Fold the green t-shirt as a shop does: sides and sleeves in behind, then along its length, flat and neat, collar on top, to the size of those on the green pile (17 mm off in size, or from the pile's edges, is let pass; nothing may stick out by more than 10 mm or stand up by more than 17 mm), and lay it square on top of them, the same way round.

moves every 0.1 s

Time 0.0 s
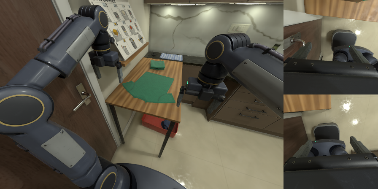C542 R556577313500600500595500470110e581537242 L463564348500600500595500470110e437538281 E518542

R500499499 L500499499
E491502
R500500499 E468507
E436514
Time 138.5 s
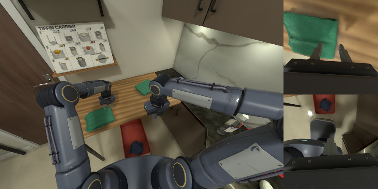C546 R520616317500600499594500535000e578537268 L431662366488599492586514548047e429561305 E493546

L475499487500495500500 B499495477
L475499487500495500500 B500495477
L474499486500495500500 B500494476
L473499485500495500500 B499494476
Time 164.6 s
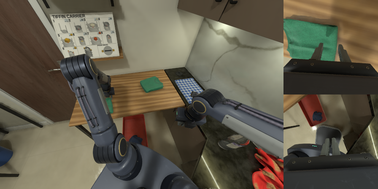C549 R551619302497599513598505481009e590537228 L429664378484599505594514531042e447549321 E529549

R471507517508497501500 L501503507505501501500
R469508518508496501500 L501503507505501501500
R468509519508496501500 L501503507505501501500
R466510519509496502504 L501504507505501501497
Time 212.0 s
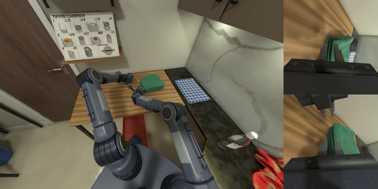C549 R496657409505540591565429528019e538595303 L485658436554561557559424526018e437577340 E529549

hold
R505498494499500502500 L501496498499500501500
R510497490498500503504 L503494498498500501503
R513497489498500504500 L506492498498501502500
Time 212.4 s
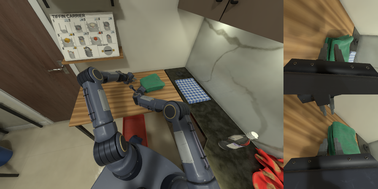C549 R499657407503542591567432529019e541592303 L486657436554563556560425527018e439575340 E529549

R512498488498500504506 L506492497498502502506
R513497488497501504500 L506491497497501502500
R515497488497501505500 L506491497497501502500
R516497488497500505500 L507490497497502503500
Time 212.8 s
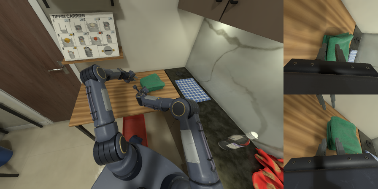C549 R504656402501546589572438531025e548586303 L489654435553567552563428529024e444572340 E529549

R517497487496500506505 L507490497497502503505
R517497488496500506500 L509489497496501503500
R518498488496500506503 L509490496496501503503
R519498489496501506500 L510490496496502503500
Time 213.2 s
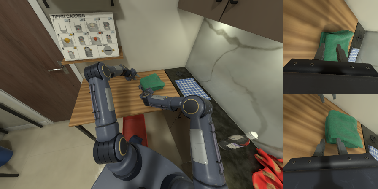C549 R512655397497551586577446535033e557581301 L492650434551573547567433532032e450568340 E529549

R520498490496501506504 L510490497496502503503
R520498492496500507500 L511490497496502504500
R519498493496500507503 L511491496496502504504
R520498494496501507500 L512491496496502503500
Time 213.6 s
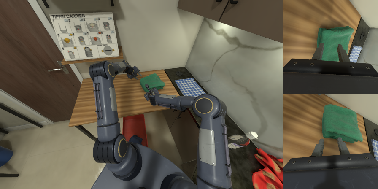C549 R520655394492556583582457537040e567577299 L496646434548578540572439533039e457566340 E529549

R520499495496501507503 L512491497496502503503
R520499497496500507500 L513492497496502504500
R520500497495500507503 L513492497496502504503
R520499499495500507500 L513492497496502504500
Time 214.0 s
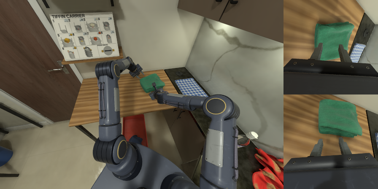C549 R529655393486560579587469539046e575575296 L502643433545583534576445535045e463565340 E529549

R519500500496500506503 L513492497496501503503
R519500502496501506500 L513493498496501503500
R519501503496501507503 L514493498496502503503
R518500504496500506500 L514494497496502503500
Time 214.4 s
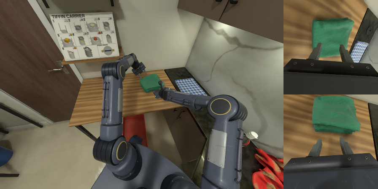C549 R537656395481563575589480540052e579574294 L507640432541587527579451536051e469567342 E529549

R518500505496500506503 L514495497496502503503
R515499506497501506500 L513495498496502503500
R517502505497501506500 L513496498496502503500
R515501506497500505500 L513496498497501503500
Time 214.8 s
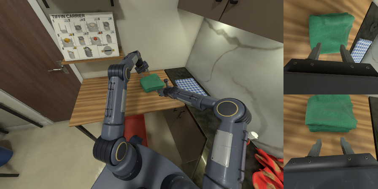C549 R544656398476565572591490540055e587579294 L513639432538590521582457537054e474571344 E529549

R514501506497500505504 L512496497497501503504
R513501506497500505500 L511497497497501502500
R512501507497500504500 L511497498498501502500
R510500507498500503500 L510498498498501502500
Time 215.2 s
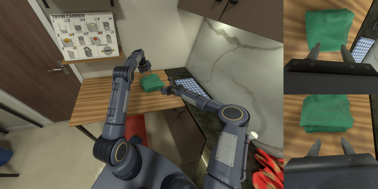C549 R549657402472567569592497540059e596590294 L518638432535592517584461538058e479574345 E529549

R509501505499500503500 L508498498498501501500
R506500502499500502500 L504499498499501501500
R502499500
hold
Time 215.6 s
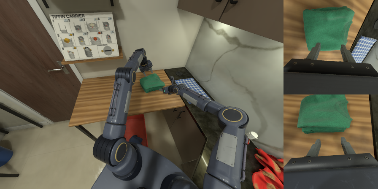C549 R551657403470567568592500540059e598595294 L519638432534593515585463537058e481577346 E529549

L500499498
hold
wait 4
R502501501501499501500 L497499500502502500500
R504502503502499501503 L493498502504503501500
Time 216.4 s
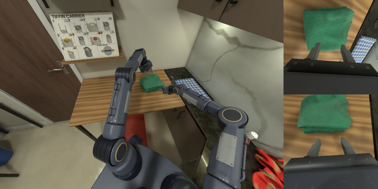C549 R551657404469567568591500541059e599596294 L519638432534593516585462536058e480577346 E529549

R505503503502498501500 L491498503505504502500
R506502504502497501500 L490498503506505502500
R507503505502497502500 L489499503507506501500
R507503507503497502500 L488500504507506501503
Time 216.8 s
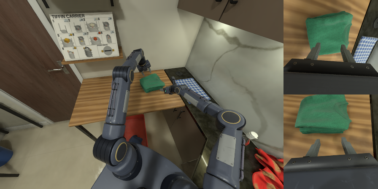C549 R553659406466564569590501544062e601602294 L514638434534592521589462526058e478574345 E529549

R507504507503497501500 L487500506508506502500
R508504507503497501503 L488500506508507502500
R509504507503497502500 L487500506509507502500
R509504507503496502500 L486501507509507502500
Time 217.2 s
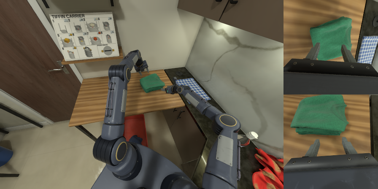C549 R557661410461560569588501548065e602611295 L509638437534590529592462512061e474571344 E529549

R509504507504496502500 L486502508509508503500
R509505507504497502500 L485502510509508503500
R508504507503497502500 L486503510510508502503
R508504506503496502504 L486504510510508502500
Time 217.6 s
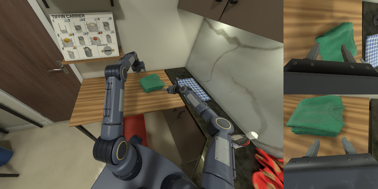C549 R561663414456556570585501553065e600620296 L503640442534586537593465496061e469571344 E529549

R508503506503497502500 L485505510510508503500
R508504506503497501505 L486505511510508503500
R506503506503497501500 L486505511510509502500
R506503504502498501500 L486506512510509502500
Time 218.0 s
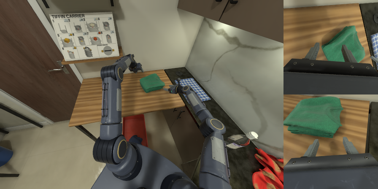C549 R564665417451552570582500558070e595626298 L496643447537582545593470479064e464574346 E529549

R505501503502498501500 L487507512510508502500
R505502502502498501500 L487507513510508502503
L487508513510508502500
L488509512510508503500
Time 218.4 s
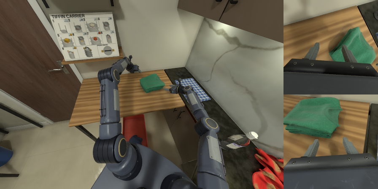C549 R566667419448550569580500560070e591628300 L490646454540576551590477463067e458580348 E529549

L489508512509507503500
L489508512509507502500
L489509513509507502500
L490509512508507502500
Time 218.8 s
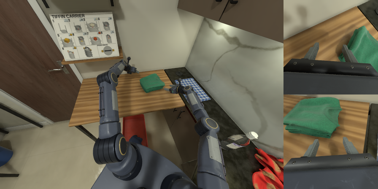C549 R566666419448550570580500560070e591628300 L485651460543570557586486451067e454588351 E529549

L492509511508507502500
L492508511508506501503
L492508510507505501500
R500499498 L493507509506505502500
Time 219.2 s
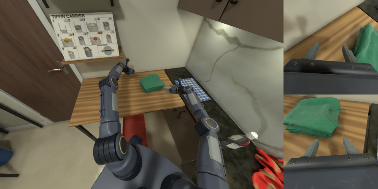C549 R566666419448550570580500560070e591628299 L482655465547565560581494442070e452599353 E529549

L494507508506505502500
L495506506505504501500
L497503502
hold
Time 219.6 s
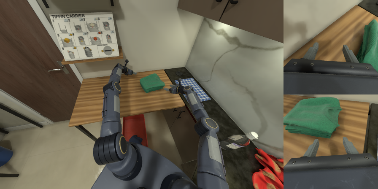C549 R566667419448550570580500560070e591628299 L479658469550562561578499437070e454610355 E529549

L501498498
hold
hold
hold
hold
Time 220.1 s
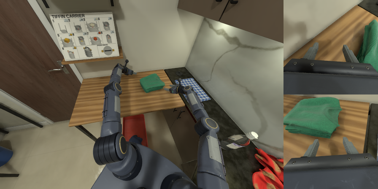C549 R566667419448550570580500560070e591628300 L479658469550562561578499437070e455611355 E529549

L500498496
R500498497
hold
hold
